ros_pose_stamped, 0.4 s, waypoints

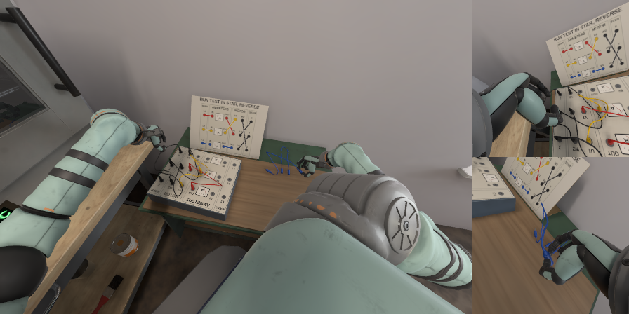R 129 -550 166, 1 32 -95, 79 -58 -19, 2, tips 16 28 90, 18 47 92, 6 38 52. L 529 -191 288, -16 -26 -95, -85 53 0, 11, tips 14 -22 90, 14 -57 92, 6 -36 62. Base. Head -46 46. Camera 83 -61 698, 43 -50 -75, -72 -69 5
right_pose: {position: {x: 0.1290, y: -0.5496, z: 0.1658}, orientation: {x: -0.885, y: -0.436, z: -0.076, w: 0.144}}
right_gripper: {position: 0.0017}
right_thumb: {thumb_x: 0.0157, thumb_y: 0.0281, thumb_z: 0.0901}
right_index: {index_x: 0.0184, index_y: 0.0471, index_z: 0.0918}
right_middle: {middle_x: 0.0057, middle_y: 0.0376, middle_z: 0.0522}
left_pose: {position: {x: 0.5287, y: -0.1912, z: 0.2881}, orientation: {x: 0.478, y: -0.865, z: 0.074, w: 0.135}}
left_gripper: {position: 0.0114}
left_thumb: {thumb_x: 0.0141, thumb_y: -0.0225, thumb_z: 0.0903}
left_index: {index_x: 0.0143, index_y: -0.0565, index_z: 0.0915}
left_middle: {middle_x: 0.0055, middle_y: -0.0365, middle_z: 0.0625}
base: {forward: 0.0000, left: 0.0000, turn_left: 0.000}
head: {pan: -0.810, tilt: 0.802}

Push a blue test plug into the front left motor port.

right_pose: {position: {x: 0.2727, y: -0.4643, z: 0.1701}, orientation: {x: -0.806, y: -0.538, z: -0.164, w: 0.185}}
right_gripper: {position: 0.0000}
right_thumb: {thumb_x: 0.0169, thumb_y: 0.0378, thumb_z: 0.0853}
right_index: {index_x: 0.0175, index_y: 0.0374, index_z: 0.0858}
right_middle: {middle_x: 0.0057, middle_y: 0.0376, middle_z: 0.0521}
left_pose: {position: {x: 0.5291, y: -0.1913, z: 0.2882}, orientation: {x: 0.478, y: -0.865, z: 0.074, w: 0.135}}
left_gripper: {position: 0.0121}
left_thumb: {thumb_x: 0.0145, thumb_y: -0.0221, thumb_z: 0.0900}
left_index: {index_x: 0.0139, index_y: -0.0564, index_z: 0.0915}
left_middle: {middle_x: 0.0055, middle_y: -0.0365, middle_z: 0.0626}
head: {pan: -0.808, tilt: 0.801}
